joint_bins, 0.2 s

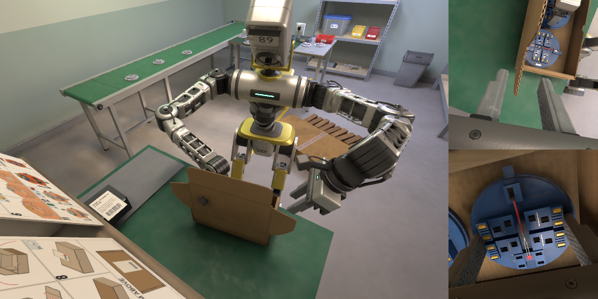R joints 83 22 -96 86 84 -81 66, 468 -64 28, 0 0 -100, -1 -100 0, 84. L joints 105 34 -88 59 121 -93 -60, 551 173 277, -3 -47 -88, -100 1 2, 35. Torso joints 406. Base. Camera 906 131 730, -70 -27 -66, -34 94 -3

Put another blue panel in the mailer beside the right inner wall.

128 128 128 128 128 128 128 230 128 128 128 128 128 128 128 81 128 128 128 128
